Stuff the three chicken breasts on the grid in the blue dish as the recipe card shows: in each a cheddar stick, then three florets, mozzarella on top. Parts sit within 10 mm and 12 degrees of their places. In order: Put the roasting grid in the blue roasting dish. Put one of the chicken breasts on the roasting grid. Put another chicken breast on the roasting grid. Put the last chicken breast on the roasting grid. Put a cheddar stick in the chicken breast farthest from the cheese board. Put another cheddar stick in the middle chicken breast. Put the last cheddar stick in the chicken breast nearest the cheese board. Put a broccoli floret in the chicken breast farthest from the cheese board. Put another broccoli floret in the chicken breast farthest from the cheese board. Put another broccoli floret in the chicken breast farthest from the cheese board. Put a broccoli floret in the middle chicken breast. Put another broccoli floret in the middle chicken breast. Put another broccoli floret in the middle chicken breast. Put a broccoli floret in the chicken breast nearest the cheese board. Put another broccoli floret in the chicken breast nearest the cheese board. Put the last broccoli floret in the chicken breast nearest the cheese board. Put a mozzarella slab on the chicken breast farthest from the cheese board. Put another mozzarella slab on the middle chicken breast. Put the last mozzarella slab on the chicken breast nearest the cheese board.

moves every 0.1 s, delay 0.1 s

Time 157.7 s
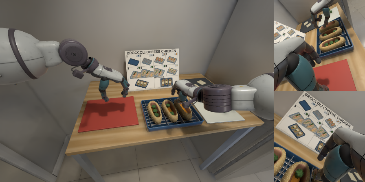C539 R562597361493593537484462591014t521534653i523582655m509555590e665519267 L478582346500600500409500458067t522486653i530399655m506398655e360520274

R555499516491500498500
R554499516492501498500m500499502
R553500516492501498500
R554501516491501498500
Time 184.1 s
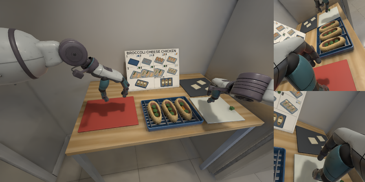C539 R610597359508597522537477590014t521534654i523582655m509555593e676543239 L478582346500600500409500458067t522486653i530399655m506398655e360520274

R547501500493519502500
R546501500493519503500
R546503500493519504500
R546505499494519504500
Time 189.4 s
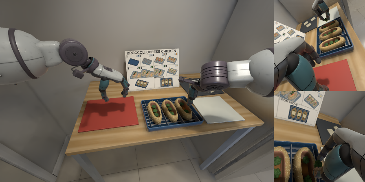C539 R577600354500600500541500591008t522538654i523579655m509555580e659507272 L478582346500600500409500458067t522486653i530399655m506398655e360520274

R497500500
hold
hold
R500508500
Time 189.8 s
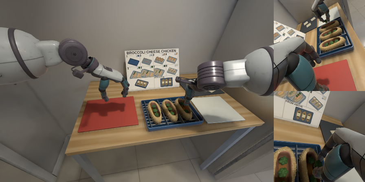C539 R574599354500600500540500592008t522538654i523579655m509555580e658506274 L478582346500600500409500458067t522486653i530399655m506398655e360520274

R500516500
R500518500
R500514500
R500508500
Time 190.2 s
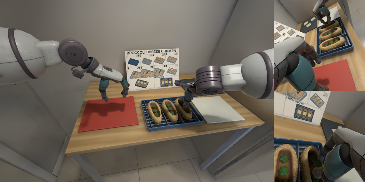C539 R574604354500600500540500592008t522538654i523579655m509555580e657507276 L478582346500600500409500458067t522486653i530399655m506398655e360520274

hold
hold
Rt501505499i501495499
Rt500502500i500498500
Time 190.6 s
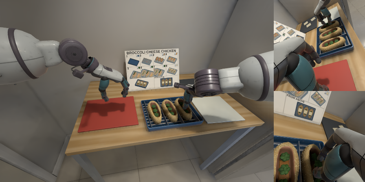C539 R574606354500600500540500592008t522538654i523579655m509555580e657508276 L478582346500600500409500458067t522486653i530399655m506398655e360520274

Rt500499500i500501500
hold
Rt500499500i500501500
Rt500499500i500501500
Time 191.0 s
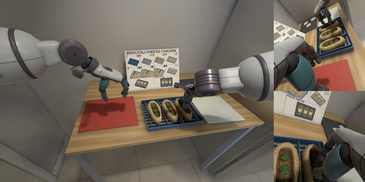C539 R574606354500600500540500592011t522537654i523581655m509555580e657508276 L478582346500600500409500458067t522486653i530399655m506398655e360520274

Rt500498500i500502500
hold
Rt500497500m500499503
Ri500499500
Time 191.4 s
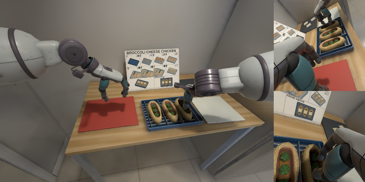C539 R574606354500600500540500592013t521535654i523583655m509555580e657508276 L478582346500600500409500458067t522486653i530399655m506398655e360520274

R500498500m500500502
R500490500
R502480501
R509476510m500499504
